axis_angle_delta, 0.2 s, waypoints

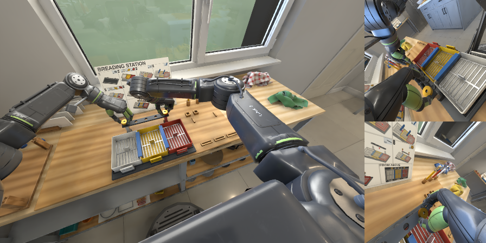R 557 -100 931, -1 1 -100, 48 -88 -1, 22, tips 14 28 125, 24 64 125, 6 65 125, -10 43 56, -22 42 51. L 559 102 931, 1 -2 -100, 29 96 -1, 22, tips 15 -29 124, 24 -66 125, 6 -66 125, -10 -43 56, -22 -42 51. Base. Camera 98 -26 1368, 62 -23 -75, -35 -94 0

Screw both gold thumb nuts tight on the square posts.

right position: 0.0 -0.1 -0.1; rotation: -0.06 0.03 -1.00 8.0; gripper: 0.7; thumb: 0.2 1.4 -0.3; index: -0.1 -0.7 -0.2; middle: 0.0 -0.7 -0.2; ring: 0.0 0.0 0.0; little: 0.1 -0.1 0.1
left position: 0.0 -0.2 0.2; rotation: -0.01 0.01 -1.00 8.5; gripper: 0.7; thumb: 0.0 -1.3 -0.3; index: -0.1 0.8 -0.2; middle: 0.0 0.5 -0.2; ring: 0.0 0.0 0.0; little: 0.0 0.0 0.0
base: 0.0 0.0 0.0
